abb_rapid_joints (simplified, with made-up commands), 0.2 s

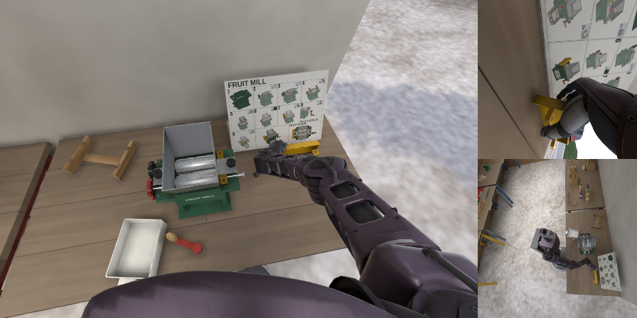R joints 56 6 -117 43 11 -60 65, 591 -147 51, 20 -72 -66, 97 26 1, 39, tips 12 4 104, 13 74 105, 5 36 62, -8 33 55, -18 33 50. Torso joints 838. Base. Head 4 58. Camera 119 4 745, 53 4 -85, 8 -100 0
MoveAbsJ [55.8,6.0,-117.0,42.6,11.0,-59.6,64.7], v10, fine, tool0;
g_MoveTo 38.5;
Set_thumb [12.4,4.2,104.4];
Set_index [12.9,74.2,105.0];
Set_middle [5.2,36.4,62.0];
Set_ring [-8.3,33.5,55.4];
Set_little [-18.2,33.3,49.8];
Set_torso [837.9];
Set_base [0.0,0.0,0.0];
Set_head [4.5,57.9];

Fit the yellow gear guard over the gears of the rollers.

MoveAbsJ [55.6,5.9,-117.0,42.3,11.1,-59.3,64.7], v10, fine, tool0;
g_MoveTo 37.2;
Set_thumb [12.4,7.1,104.4];
Set_index [12.9,71.2,105.0];
Set_middle [5.2,36.5,61.4];
Set_ring [-8.4,33.3,54.5];
Set_little [-17.9,33.3,49.2];
Set_base [0.0,-0.1,0.0];
